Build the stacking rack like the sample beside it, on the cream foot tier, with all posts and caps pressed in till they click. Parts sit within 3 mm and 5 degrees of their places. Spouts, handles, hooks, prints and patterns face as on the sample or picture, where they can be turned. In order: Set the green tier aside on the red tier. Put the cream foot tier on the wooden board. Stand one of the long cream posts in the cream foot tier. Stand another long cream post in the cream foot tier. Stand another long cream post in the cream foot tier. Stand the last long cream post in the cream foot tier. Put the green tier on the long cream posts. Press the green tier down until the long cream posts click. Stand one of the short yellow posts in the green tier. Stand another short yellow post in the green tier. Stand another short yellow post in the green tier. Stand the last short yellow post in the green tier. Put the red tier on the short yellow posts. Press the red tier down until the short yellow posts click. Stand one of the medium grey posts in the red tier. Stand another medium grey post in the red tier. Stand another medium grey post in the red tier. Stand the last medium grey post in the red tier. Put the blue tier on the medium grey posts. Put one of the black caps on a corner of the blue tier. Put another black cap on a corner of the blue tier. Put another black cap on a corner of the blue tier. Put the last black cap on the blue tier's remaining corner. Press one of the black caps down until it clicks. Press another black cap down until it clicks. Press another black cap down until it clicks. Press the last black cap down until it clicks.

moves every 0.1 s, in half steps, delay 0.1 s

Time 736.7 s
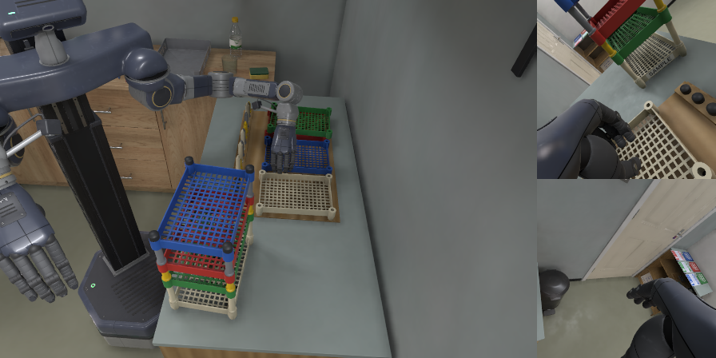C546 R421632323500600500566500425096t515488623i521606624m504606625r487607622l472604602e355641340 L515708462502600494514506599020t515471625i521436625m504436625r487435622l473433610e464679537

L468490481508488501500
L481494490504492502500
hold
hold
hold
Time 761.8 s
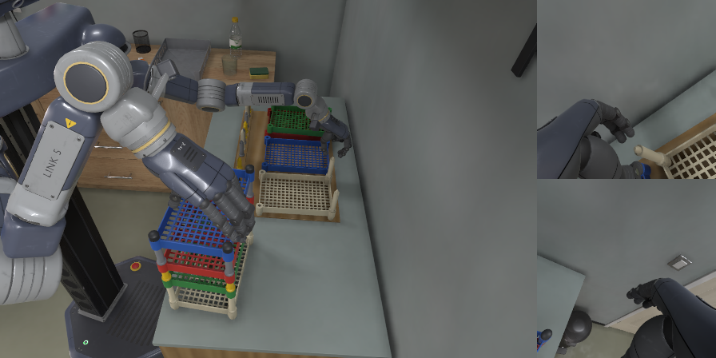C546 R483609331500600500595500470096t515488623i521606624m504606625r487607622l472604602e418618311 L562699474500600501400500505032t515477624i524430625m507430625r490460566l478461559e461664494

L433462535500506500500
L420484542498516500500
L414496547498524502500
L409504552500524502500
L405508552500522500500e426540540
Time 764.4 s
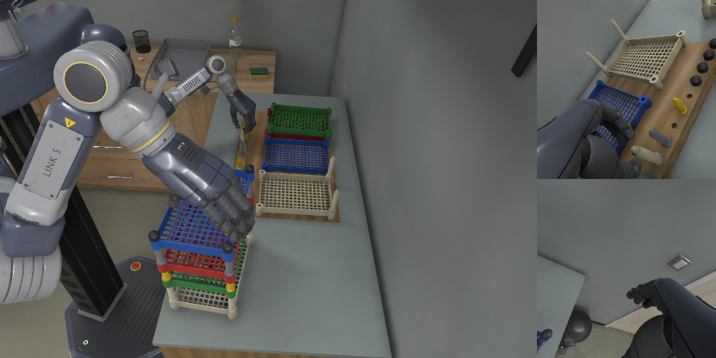C546 R483609331500600500595500470096t515488623i521606624m504606625r487607622l472604602e418618311 L485711515500600500416500555023t515472624i524433625m507434625r490460566l478461559e405696502

L498520498t500496500i500504500m500505500
L498510498t499496500i500504500m500505500
Lt499496500i500504500m500505500
Lt500496500i500504500m500505500
Lt500500499i500504500m499500500
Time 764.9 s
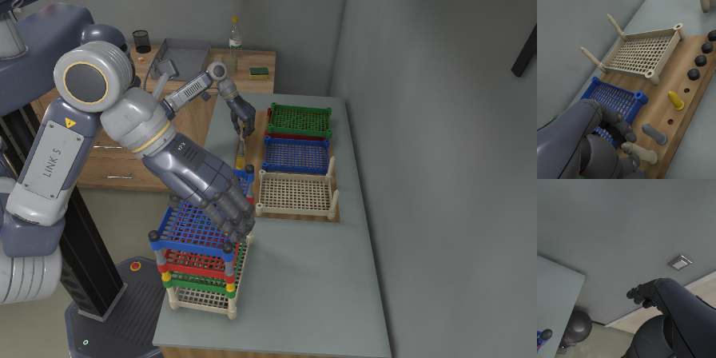C546 R483609331500600500595500470096t515488623i521606624m504606625r487607622l472604602e418618311 L485716515500600500416500555011t515467625i524439625m507442626r490460566l478461559e405698499

Lt500497499i500501500m499502499
Lt501492498i499501499m500503498r500500499l501500499
L498496500t501491498r500500497l501500497
L498484500t501491498i499503499m500504499
L498468500r500500497
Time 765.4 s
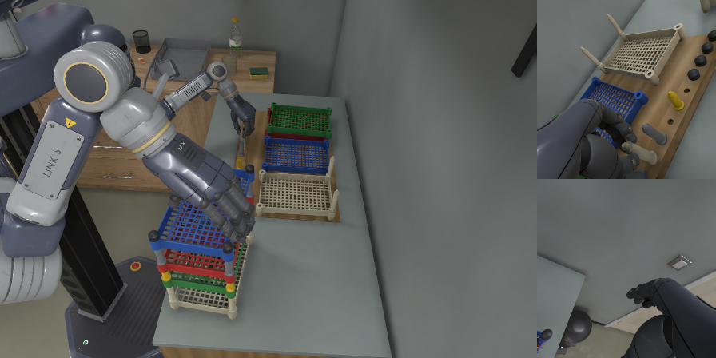C546 R483609331500600500595500470096t515488623i521606624m504606625r487607622l472604602e418618311 L485716515500600500416500555009t515465624i523440625m507443625r490460565l479461558e405697499

L498440500t500493498i500505499m499504498r500500497l500500498
L498414496r500500497l500500498
L500402484
L505402467r500500497l501499498
L510418441500498500500e533474529
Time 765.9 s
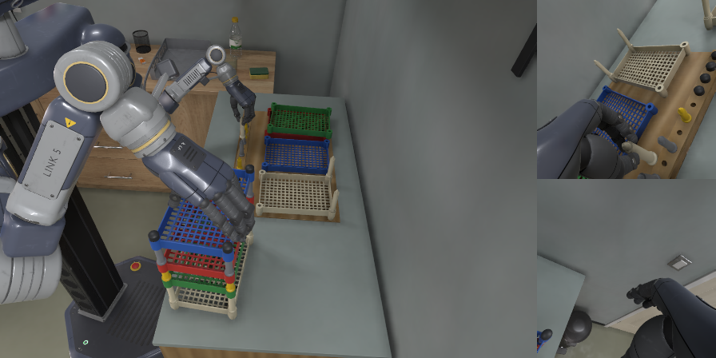C546 R483609331500600500595500470096t515488623i521606624m504606625r487607622l472604602e418618311 L485698514501600500416501555008t516465624i524441625m506443625r490460560l479461555e409693507

L515442416500494500500t499493498r500499498l500499498
L518468402500492500500
L519486395500492500500r499499499l500499499
L519496393500492500500r499499499l500499499
L519500391500494500500
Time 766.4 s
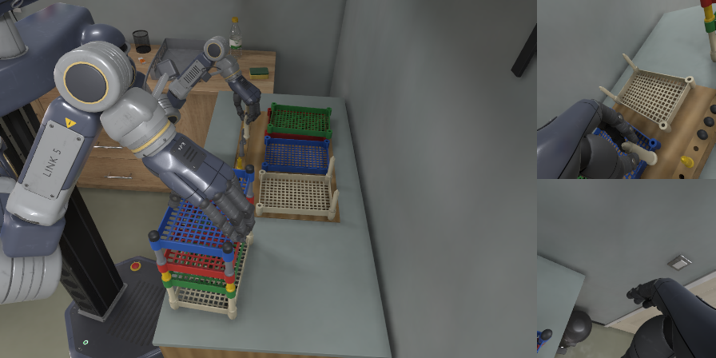C546 R483609331500600500595500470096t515488623i521606624m504606625r487607622l472604602e418618311 L490684491500600501414500550008t515465624i524441625m506443625r490459558l479459552e418690508

L519500393498494500500
L519498393498492500500r500498499e540494482
L519500393500492500500
L519502393500492498500
L519512395500492498500
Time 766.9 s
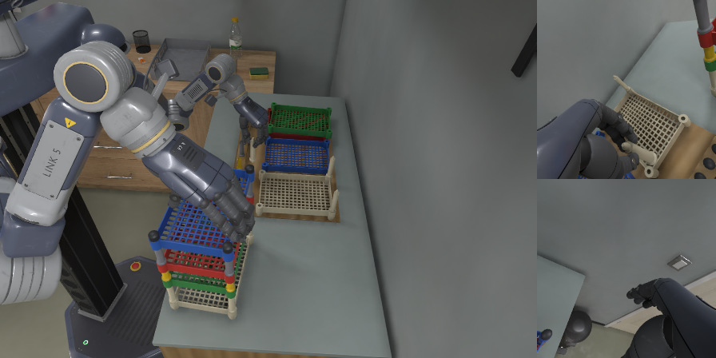C546 R483609331500600500595500470096t515488623i521606624m504606625r487607622l472604602e418618311 L496685465499600500411499545008t515465624i524441625m506443625r490458557l478458552e430689502

L518526402500492500500
L514548422
L509564447t500491497i499505498e483520476
L503558474t500490497m500504499e474520487
L499538492t500489497l500500499e477516492
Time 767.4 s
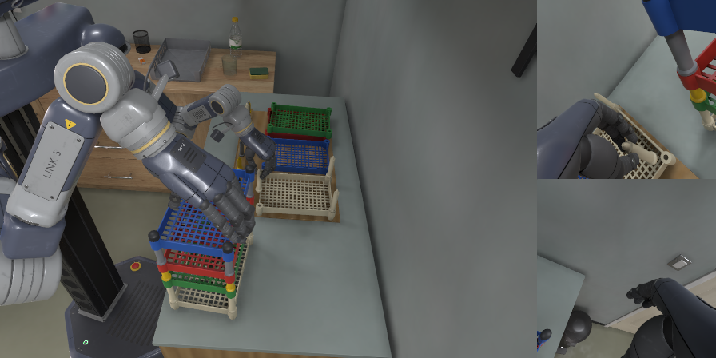C546 R483609331500600500595500470096t515488623i521606624m504606625r487607622l472604602e418618311 L502695438499600501408499540008t515465624i524441625m506443625r490457556l478458552e435691492

L498518500t500491497r500500499e486510497
Lt500494498i499504498m500504498e496502500
hold
Li499504499
L498500502t501492498m500503499l500500501
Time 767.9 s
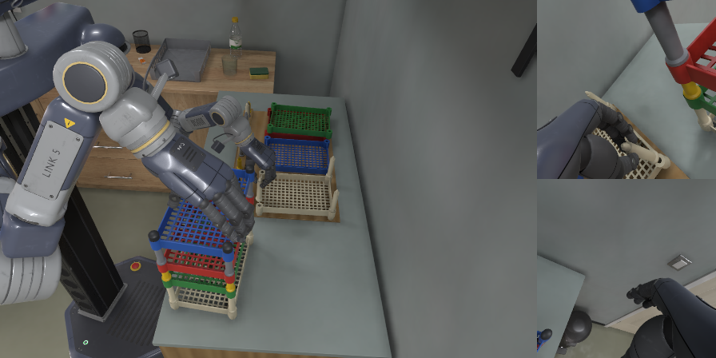C546 R483609331500600500595500470096t515488623i521606624m504606625r487607622l472604602e418618311 L502700437500600501408499540008t515465624i524441625m506443625r490457556l478458551e432693491

L498510502502500496500
L498522502
L498528502502500496500
L498528502
L498524500
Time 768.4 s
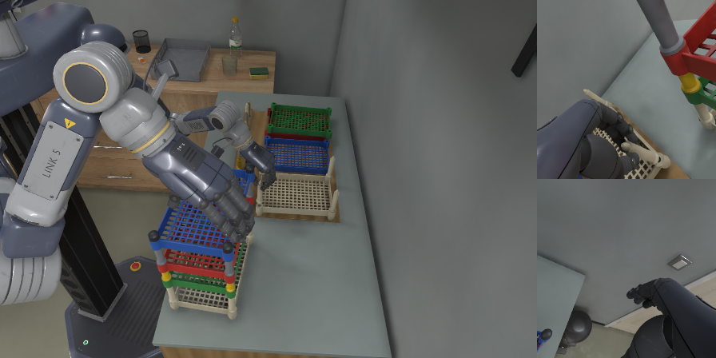C546 R483609331500600500595500470096t515488623i521606624m504606625r487607622l472604602e418618311 L502705437502600502408501540008t515465624i524441625m506443625r490457556l478458551e428695490

L498518502
L498510502
hold
hold
Lt500495499i499503499m500503499
Lt500498500i500501500m500501500
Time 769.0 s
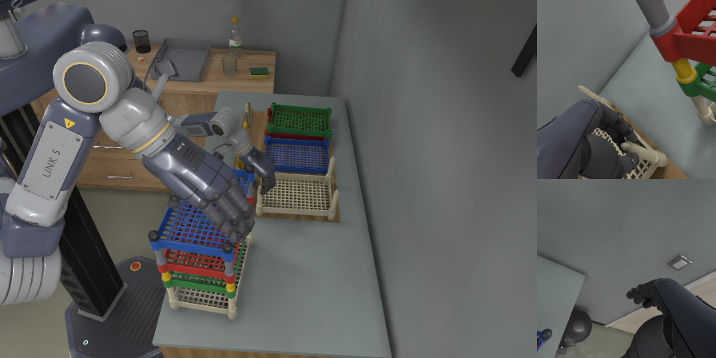C546 R483609331500600500595500470096t515488623i521606624m504606625r487607622l472604602e418618311 L502709437502600502408501540008t515465625i524441625m506443626r490457556l478458551e424697489

Lt500501500i500499500m500499500
Lt500502500i500498500m500498500
Lt500503500i500496500m500496500
Lt500504500i500495500m500495500
Lt500509500i500490500m500488500r500502504l501502502
Li500493500m500490500r500501504l500501502
Lm500494500r500502507l501502505
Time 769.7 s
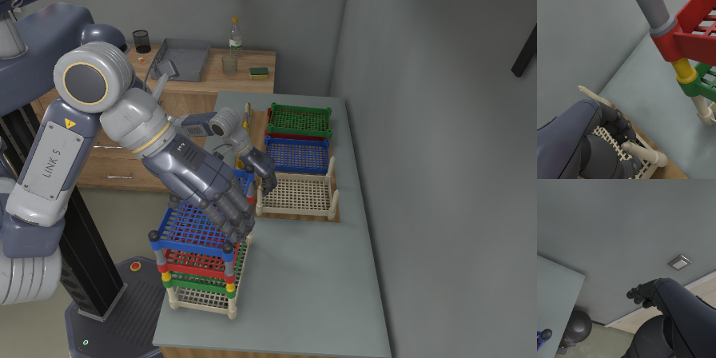C546 R483609331500600500595500470096t515488623i521606624m504606625r487607622l472604602e418618311 L502709437502600502408501540025t515473625i524432625m506433626r490458558l478460552e424697489

Ll500500504
Lr500500504l501500502
Lr500500502l500500502
Lr500500502
Ll500500502
L498498500r500500501
L498494500r500500501l501500501
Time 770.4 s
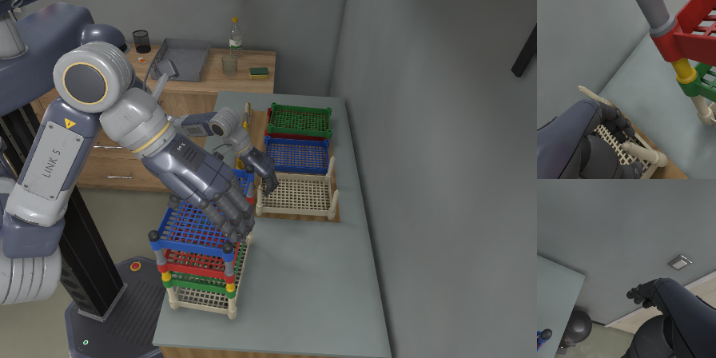C546 R483609331500600500595500470096t515488623i521606624m504606625r487607622l472604602e418618311 L502709437502600502408501540032t515476625i524430625m506430626r490460565l478460558e424697489

L498488500
L496480500
L496470502l500501501
L498452504
L497440512
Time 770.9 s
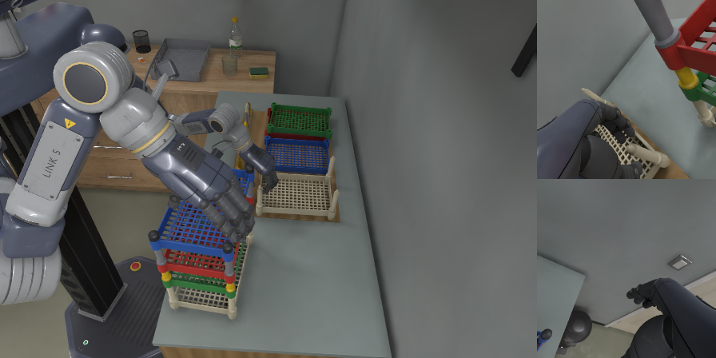C546 R483609331500600500595500470096t515488623i521606624m504606625r487607622l472604602e418618311 L502706437502600502408501540032t515476625i524429625m506430626r490460566l479460559e427696490

L494446541e523480526
L489460571e497488532
L487476592
L486488602
L487496606
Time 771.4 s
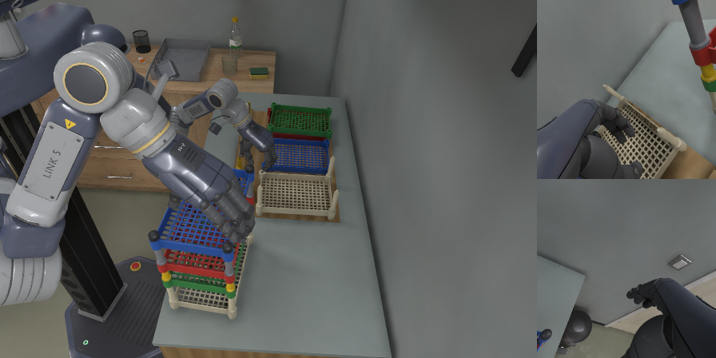C546 R483609331500600500595500470096t515488623i521606624m504606625r487607622l472604602e418618311 L500693451503600502408502540032t515476625i524429625m506430626r490460566l479461560e429692497

L487502604500498502500
L486506602
L487506604e466498522
L487506604
L487504604500500500500
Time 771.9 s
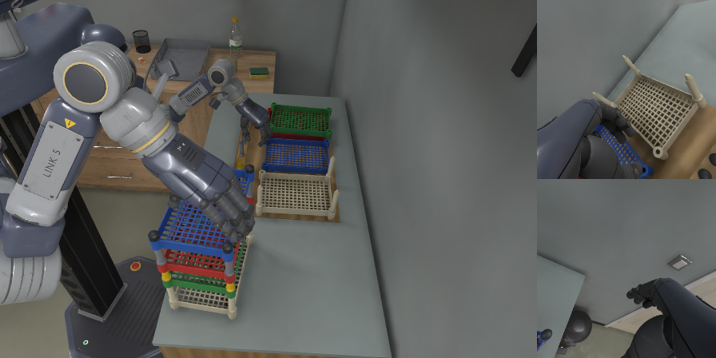C546 R483609331500600500595500470096t515488623i521606624m504606625r487607622l472604602e418618311 L497693480502600502408501539032t515476625i524429625m506430626r490460566l479461560e417694501

L487504604
L487506604500500502500
L486506602
L487504604500500500500e489480533
L487504604e492476537
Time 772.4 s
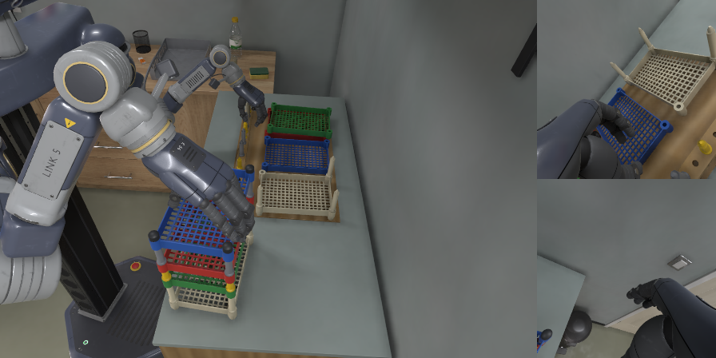C546 R483609331500600500595500470096t515488623i521606624m504606625r487607622l472604602e418618311 L493695509501600501408501539032t515476625i524429625m506430626r490460566l479461560e412692507

L487506604500500500500e496474535
L486506602e500472534
L486506602e502470536
L486512600500498500500e504468536
L486518598
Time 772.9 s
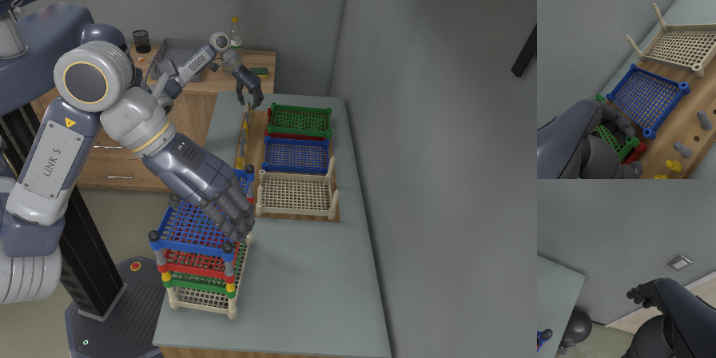C546 R483609331500600500595500470096t515488623i521606624m504606625r487607622l472604602e418618311 L490697538501600500408501539032t515476625i524429625m506430626r490460566l479461560e410685517

L487526590500500500500
L490534575
L493534545
L496526519
L498512504
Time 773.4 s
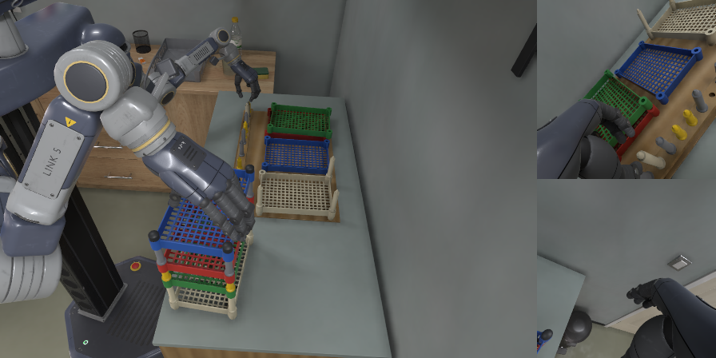C546 R483609331500600500595500470096t515488623i521606624m504606625r487607622l472604602e418618311 L487705560501600499408501539032t515476625i524429625m506430626r490460566l479461560e412678523

L498502498
hold
hold
hold
hold
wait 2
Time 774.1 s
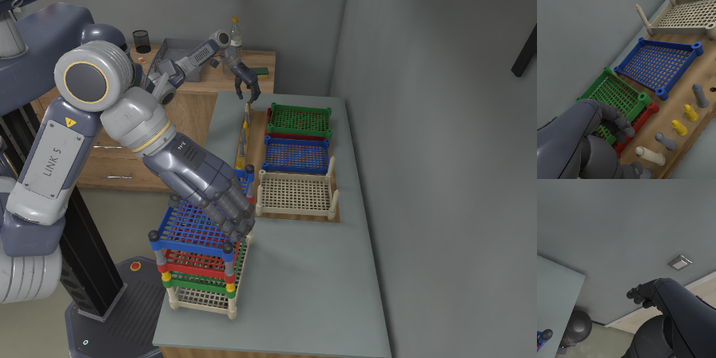C546 R483609331500600500595500470096t515488623i521606624m504606625r487607622l472604602e418618311 L487707560501600500408501539032t515476625i524429625m506430626r490460566l479461560e412678523

hold
L498508496t500494500i500505500m500506500
L500518496
L500528496t500494500i500505500m500506500
L500534496t500495500i500505500m500506500
L498530498t500495500i500505500m500506500
